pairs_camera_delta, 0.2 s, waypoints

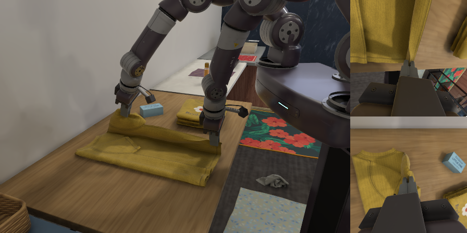R -185 -16 995, -24 66 71, 34 -63 70, 5. L 135 84 913, 10 76 64, 35 -63 69, 4. Base. Camera 504, 0 -92 -40

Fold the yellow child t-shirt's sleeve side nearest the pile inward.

R: position x=-9 y=+17 z=-23 rotation rx=+3.4 ry=-1.5 rz=+1.0 grip=+2 | L: position x=-4 y=+6 z=-10 rotation rx=+2.6 ry=+0.5 rz=-1.3 grip=+3 | base forward=+0 left=+0 turn_left=+0.0
